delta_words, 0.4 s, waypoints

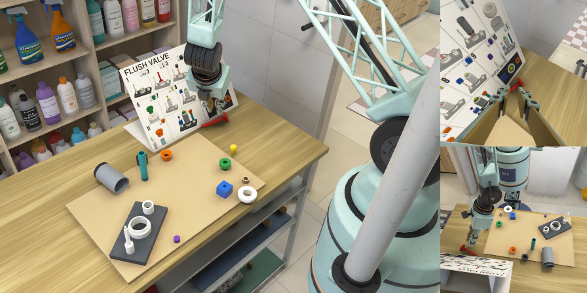R 7 836 1135, 11 88 47, 94 6 -32, 23. Camera 946, 2 67 74, 100 -3 0

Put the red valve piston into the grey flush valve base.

R left 17 down 23 away 7 tipaway 6 cw 30 tipleft 2 open 1
